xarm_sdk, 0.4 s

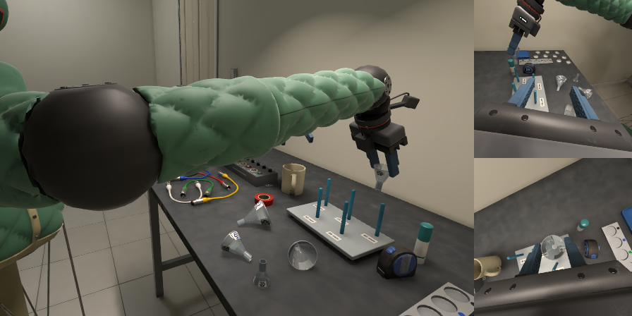R 925 381 1009, 34 37 -86, 65 -75 -6, 44. L 705 461 1034, 47 -80 -36, -87 -48 -8, 70. Camera 809 -318 1214, -32 90 -30, 94 35 3
right.set_servo_cartesian([924.6, 381.0, 1008.9, -176.1, -29.9, 39.1])
right.set_gripper_position(340)
left.set_servo_cartesian([705.3, 461.1, 1034.2, -167.4, -68.1, -73.0])
left.set_gripper_position(541)

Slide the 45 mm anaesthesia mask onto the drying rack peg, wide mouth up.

right.set_servo_cartesian([940.8, 382.7, 989.0, -180.0, -29.6, 41.2])
right.set_gripper_position(293)
left.set_servo_cartesian([705.4, 460.9, 1034.3, -167.4, -68.1, -73.0])
